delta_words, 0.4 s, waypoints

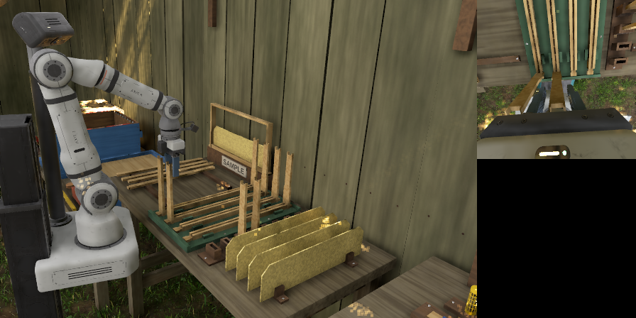R -213 531 1307, 1 100 0, 59 0 -81, 42. Base. Camera 748, 1 34 94, 100 -3 0

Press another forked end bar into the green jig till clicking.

R right 66 up 40 near 9 tipaway 0 B500500500
